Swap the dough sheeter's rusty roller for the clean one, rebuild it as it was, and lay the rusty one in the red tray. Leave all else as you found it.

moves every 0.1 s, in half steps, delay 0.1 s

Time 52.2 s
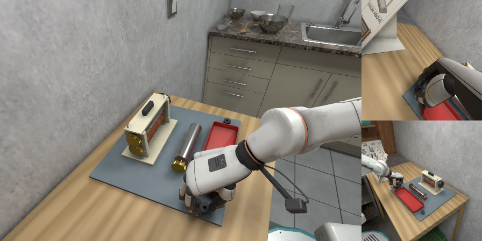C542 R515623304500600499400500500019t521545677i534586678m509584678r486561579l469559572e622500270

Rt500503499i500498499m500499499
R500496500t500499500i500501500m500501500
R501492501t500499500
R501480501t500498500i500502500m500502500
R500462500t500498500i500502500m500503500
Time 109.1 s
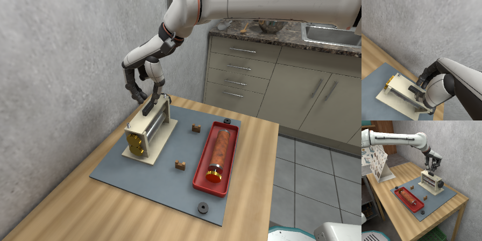C542 R474579368501600499406501533030t521540676i533591679m508591678r486558583l469556575e587514298

R543500433500490500500t500485500i501515499m500516500r500499507l501499506
R551526421500488500500t500492500i501510500r500500506l501499504
R556540413500488500500r500500503l500500502
R560548411499488499500r500500503l500500503
R561550410499486499500
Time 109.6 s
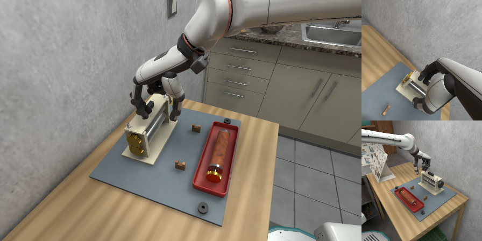C542 R485585349500600500403500524059t521526676i534607678m508607678r486557592l469555582e599506288

R557546411499486499500r500500502
R559548410499486499500
R560548411499486499500
R559548413499488499500
R557548411499488499500
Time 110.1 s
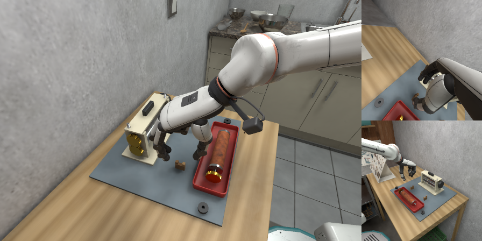C542 R501599325500600501401500511059t521526676i534607678m508607678r486557594l469555584e615500275

R556548413499486499500
R551546424499488499500
R541542440497490500500
R525540461
R511532485
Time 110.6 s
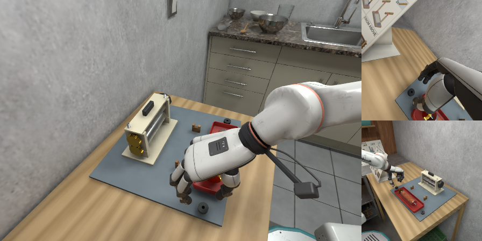C542 R514612304499600501400499501059t521526676i534607678m508607678r486557594l469555584e628500267

R503518497
hold
hold
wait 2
R499500501
R500502503
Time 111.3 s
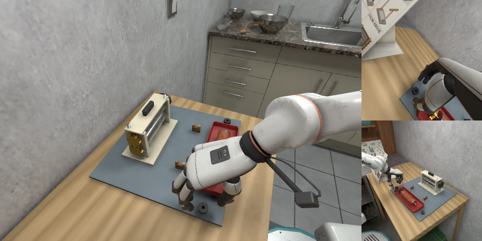C542 R515615303499600500400499500059t521526676i534607678m508607678r486557594l469555584e627500267

hold
hold
hold
R500504500t500505500i500494500m501495500
R500510500
R503516500t500504500i500494500m500495500
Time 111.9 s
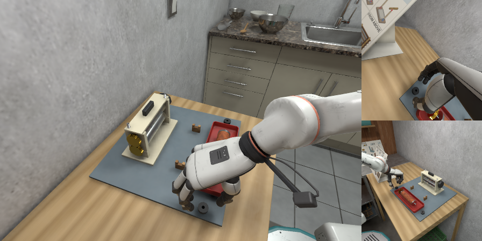C542 R515616304500600500400500501053t521529676i534603678m509604678r486557594l469555584e626500267

R503520500t500504500i500494500m500495500
R503522500500500500500i500494500m500495500
R501522501t500504500i500494500m500495500
R500516500t500504500i500494500m500495500
R501510499t500504500i500494500m500495500
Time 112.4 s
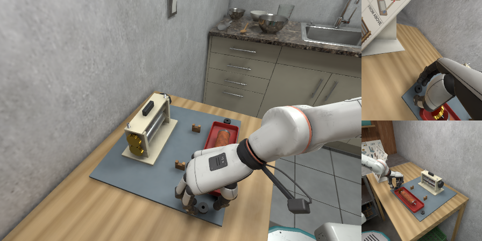C542 R515622304500600500400500500039t521535677i534594678m509596678r486557594l469555584e623500269

Rt500504500i500494500m500495500
Rt500504500i500494500m500495500
Rt500505500i500494500m500495500
R500500500t500505500i500494500m500495500
Rt500505500i500494500m500495500
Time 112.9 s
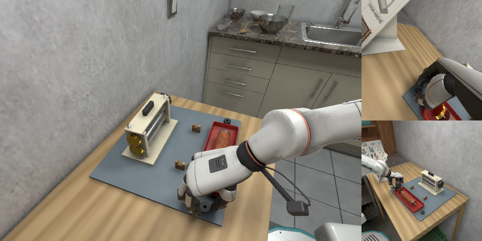C542 R515623304500600500400500500023t521541677i534584678m509588678r486557594l469555584e623500269

Rt500499500i500498500m500499500
Rt500506499i499497499m500498499r500500499l501500499
Rt501512497i498495498m500496498r500500496l501501497
Rt501517495i498493497m499494497l501501496
Rr500500496l501501496
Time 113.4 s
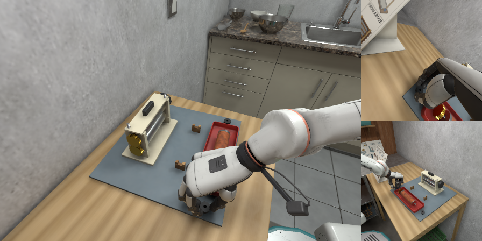C542 R515623304500600500400500500019t521543677i534581679m509586678r486557591l470556582e623500269

Rt501515496i499491497m500492497r500500496l501501496
Rm500492497r500500496
R501496501i498490497r500501496l500501497
R501480501i498491497r500501496l500501497
R496460504
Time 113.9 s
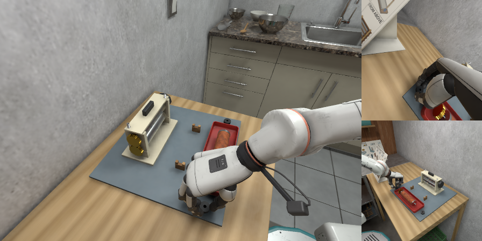C542 R515622304500600500400500500018t521544676i534581678m509585678r486558585l470558576e623500269

R481440515500502500500r499501496l500501497
R463430531499506499500
R443432550499510499500
R426442562500514500500r500502499l500501499
R417446570500516500500
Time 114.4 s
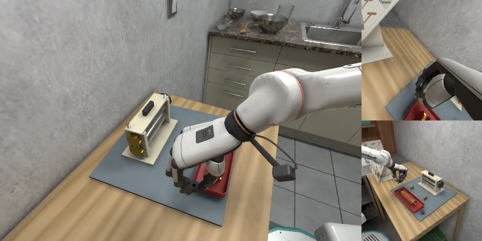C542 R505606312500600499400500506018t521544676i534581678m509585678r486559581l469559573e622500270

R417448570501516501500
R418448568501514501500r499502499
R418446568501514501500
R419446570503516503500
R419446567503516503500
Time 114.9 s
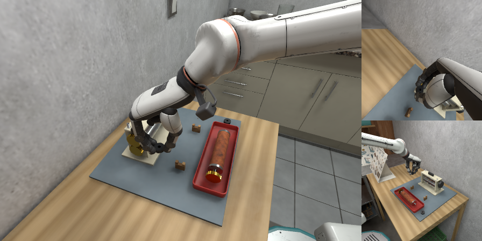C542 R482591332501600499402502521018t521544676i534581678m509585678r485561580l469560572e604503280

R422448564503514503500
R427454561503512503500
R440474551503510503500
R455498537502508504500
R478522518
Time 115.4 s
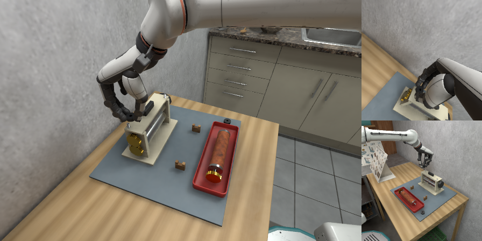C542 R463581349501600499405501533018t521544676i534581678m509585678r485561579l469560572e585512291

R493530507501502501500
R501520499501502501500
hold
R503496497
hold
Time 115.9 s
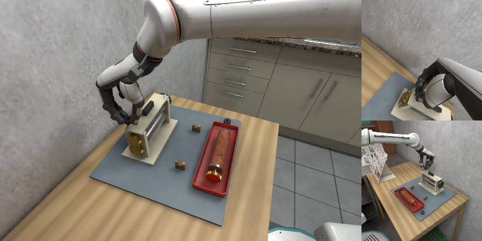C542 R461585350500600500406500534018t521544676i534581678m509585678r485561579l469560572e583514293

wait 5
R501500499
R498502496
R497506494
R498508496
R501498499
